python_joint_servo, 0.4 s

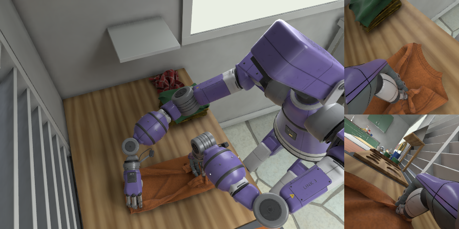R joints 78 31 -54 49 122 -51 -84, 643 -140 826, 20 39 -90, 40 80 44, 0, tips 15 40 125, 22 51 126, 4 50 125, -13 47 121. L joints 94 2 -90 93 69 -83 -10, 362 -106 840, 10 49 -87, 17 85 50, 0, tips 15 -41 125, 22 -52 126, 4 -50 126, -13 -47 121. Torso joints 425. Base. Camera 723 229 1823, -34 -53 -78, -84 54 0
right.servo_j([1.363, 0.542, -0.941, 0.850, 2.127, -0.897, -1.461])
right.gripper.move(0.000)
right.move_thumb(0.015, 0.040, 0.125)
right.move_index(0.022, 0.051, 0.126)
right.move_middle(0.004, 0.050, 0.125)
right.move_ring(-0.013, 0.047, 0.121)
left.servo_j([1.646, 0.032, -1.575, 1.630, 1.205, -1.454, -0.178])
left.gripper.move(0.000)
left.move_thumb(0.015, -0.041, 0.125)
left.move_index(0.022, -0.052, 0.126)
left.move_middle(0.004, -0.050, 0.126)
left.move_ring(-0.013, -0.047, 0.121)
torso.move(0.425)
base.move(0.000, 0.000, 0.000)

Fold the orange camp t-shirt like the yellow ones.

right.servo_j([1.356, 0.540, -0.932, 0.843, 2.136, -0.903, -1.476])
right.move_thumb(0.022, 0.085, 0.096)
right.move_index(0.018, 0.022, 0.109)
right.move_middle(0.005, 0.036, 0.117)
left.servo_j([1.642, 0.025, -1.577, 1.623, 1.201, -1.452, -0.178])
left.move_thumb(0.021, -0.086, 0.096)
left.move_index(0.018, -0.024, 0.111)
left.move_middle(0.005, -0.034, 0.117)
left.move_ring(-0.013, -0.048, 0.121)
